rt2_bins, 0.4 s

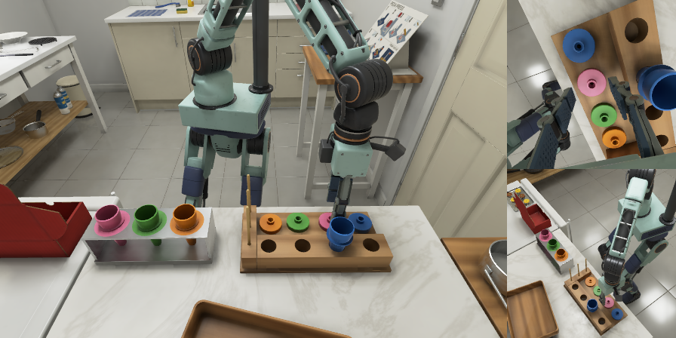R 391 417 72, 1 0 -100, 99 16 1, 57. Camera 853 358 533, -75 -21 -63, -25 97 -2

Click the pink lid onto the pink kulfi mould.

0 128 127 114 128 128 128 196
